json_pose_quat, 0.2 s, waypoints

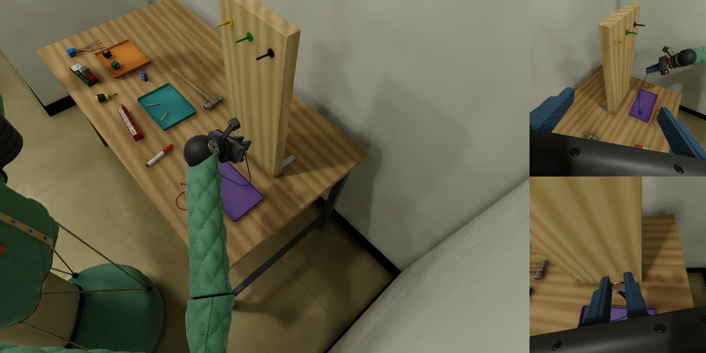R 716 309 1057, 51 61 -60, 77 -64 1, 17. L 379 681 1419, 78 -38 -50, -52 -83 -19, 110. Camera 710 -308 1843, 7 53 -85, 100 -8 3
{"right": {"position": [0.716, 0.309, 1.057], "rotation": [0.186, -0.811, -0.380, -0.404], "gripper": 0.017}, "left": {"position": [0.379, 0.681, 1.419], "rotation": [0.059, 0.818, -0.283, 0.498], "gripper": 0.110}}

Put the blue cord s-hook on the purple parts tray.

{"right": {"position": [0.721, 0.277, 1.018], "rotation": [0.189, -0.810, -0.387, -0.398], "gripper": 0.000}, "left": {"rotation": [0.058, 0.818, -0.284, 0.498]}}
